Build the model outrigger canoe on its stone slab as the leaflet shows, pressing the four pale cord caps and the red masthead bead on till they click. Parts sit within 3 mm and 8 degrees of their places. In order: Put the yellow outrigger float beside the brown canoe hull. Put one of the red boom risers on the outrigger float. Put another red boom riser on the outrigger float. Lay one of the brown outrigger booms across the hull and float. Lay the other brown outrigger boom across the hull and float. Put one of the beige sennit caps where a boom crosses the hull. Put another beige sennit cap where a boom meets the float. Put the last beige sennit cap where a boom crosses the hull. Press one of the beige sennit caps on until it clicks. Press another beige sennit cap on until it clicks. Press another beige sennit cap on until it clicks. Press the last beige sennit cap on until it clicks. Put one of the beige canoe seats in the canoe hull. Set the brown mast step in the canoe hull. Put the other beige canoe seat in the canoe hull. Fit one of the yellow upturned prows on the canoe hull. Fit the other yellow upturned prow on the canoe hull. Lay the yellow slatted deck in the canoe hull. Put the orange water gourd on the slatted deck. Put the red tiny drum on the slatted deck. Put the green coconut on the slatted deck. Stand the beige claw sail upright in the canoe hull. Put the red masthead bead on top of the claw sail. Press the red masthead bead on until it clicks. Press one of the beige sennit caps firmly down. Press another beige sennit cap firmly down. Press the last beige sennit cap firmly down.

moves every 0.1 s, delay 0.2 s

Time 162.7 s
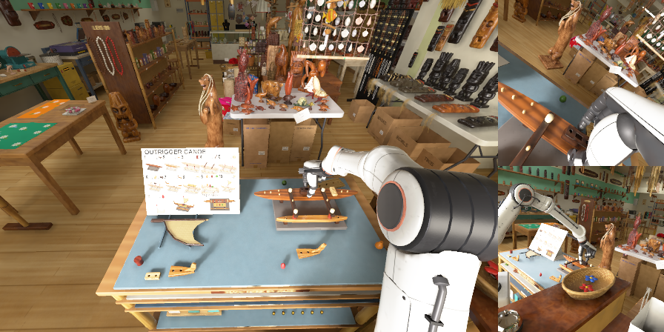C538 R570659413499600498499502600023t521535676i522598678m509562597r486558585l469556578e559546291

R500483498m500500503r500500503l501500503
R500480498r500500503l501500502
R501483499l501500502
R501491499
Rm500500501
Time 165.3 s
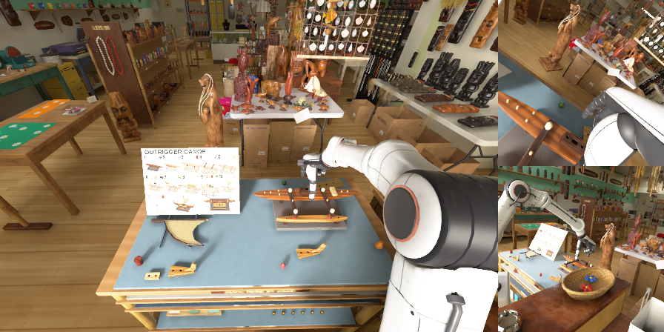C538 R565648411498600499499501600082t521493677i521632678m509561605r486557594l470556585e556542285

R455504474500500500500t500513500i500487497
R456503474t500512500i500488489
R456504474t500511500i502488481
R456504474t500510496i502489483
R455504474t500510490i502490491
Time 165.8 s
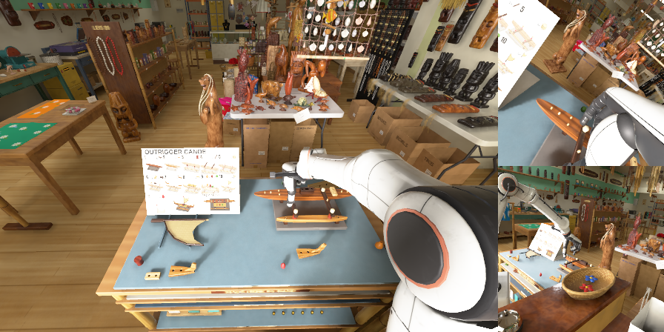C538 R544650400499600499499501600055t521511677i521612676m509561605r486557594l470556585e549536274

R455503474t501511482i500497498
R455504474t501508482i500496499
R456504474t502510489i501497500
R456504473t500504499i500499499
R456504474t499500502i500497499m500500499r500500498l500500499
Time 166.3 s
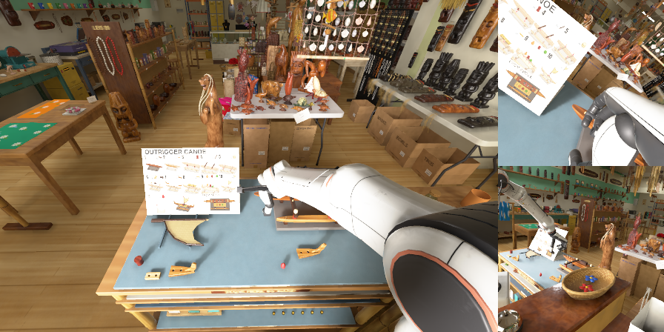C538 R517652385500600500499500600027t523531659i524597657m509561605r486557594l470556585e544534266

R456505474t500497499i500499500m500501500r500500499l500499500
R456505474t501501498l500500501
R456504474500500500500t501502498m500500501r500500501l500500501
R456504474t501506499
R456505474t500505498i500497499m500500499r500500499l501500499
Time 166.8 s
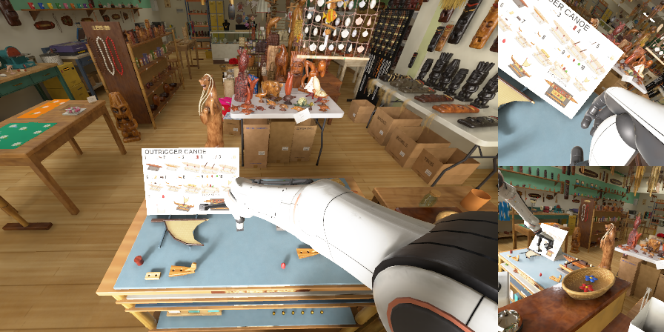C538 R493655372500600500499500600023t523534656i524594656m509562605r486557593l470555585e539533262

R457505475499500501500t500503500i500499500m499500500r499500500l501500500
R456504475t500501500i500498500l500500499
R456504475t501504499i501496499m500500497r500500497l500501497
R456504474t500499500i499500500m501500500r501500500l501500500
R456504474t500500501i499502500m500500501r500500501l501500501
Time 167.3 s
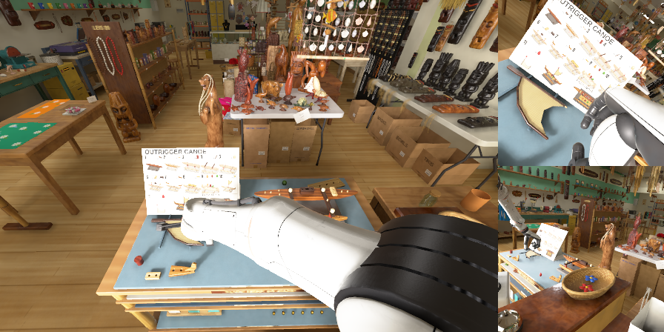C538 R468657358500600500500500600017t524539655i524593656m508562605r485557593l470555585e532535262

R456504474t500499501r500500502
R456505475
R457506475
R458508475
R461512477500500500500
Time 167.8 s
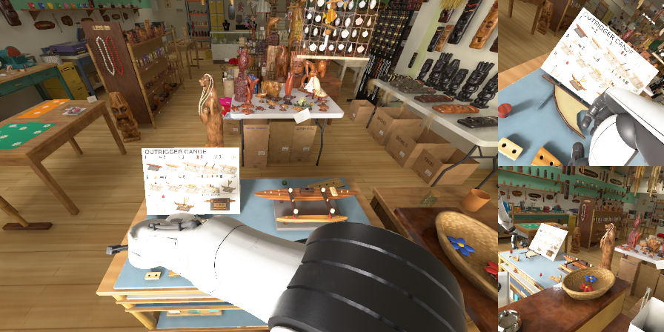C538 R444660345500600500500500600016t524540655i524593656m509561605r486557594l470556585e520538263

R465518480
R474525485
R483527490
R491523494
R497514498
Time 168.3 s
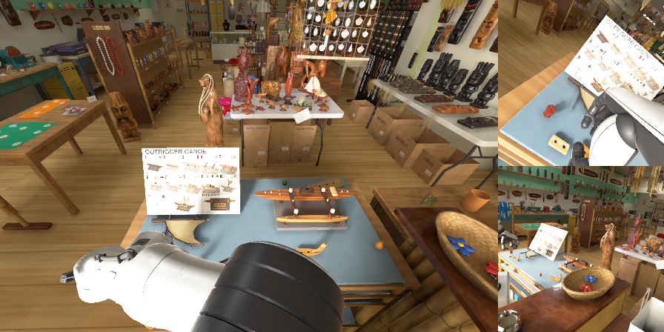C538 R424669334502600501501499600016t524540655i524593656m509561605r486557594l470556585e505546264

R501506500
hold
hold
hold
hold
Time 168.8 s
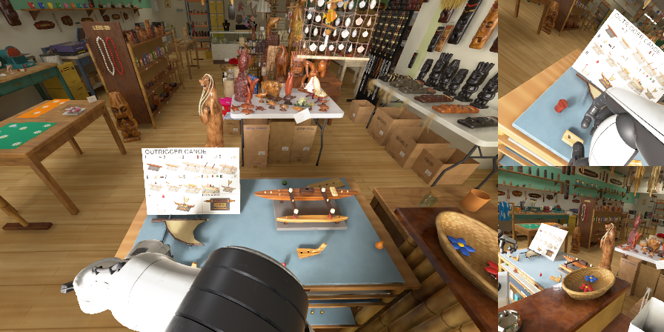C538 R421676333501600500500500600016t524540655i524593656m509561605r486557594l470556585e501549265

hold
R501500500
R501500501
hold
R501499500
hold
R501500500
R501508500
R501516500500499500500
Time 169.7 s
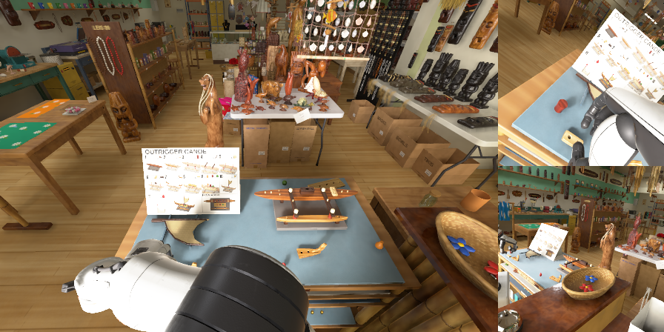C538 R421676333501600500500500600016t524540655i524593656m509561605r486557594l470556585e501549265

R501518500
R501514500500499501500
R501508499
hold
Ri500500501
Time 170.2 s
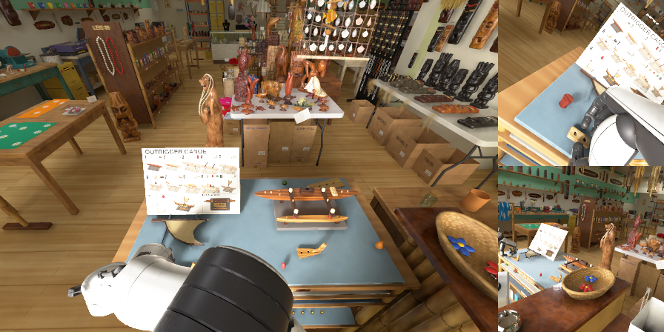C538 R421683333501600500499500600016t524540655i524593656m509561605r486557594l470556585e498551267

hold
Rt500504500i500498501
Rt500505500i500496501
hold
Rt500502500i501495500
Rt500501500i501494500
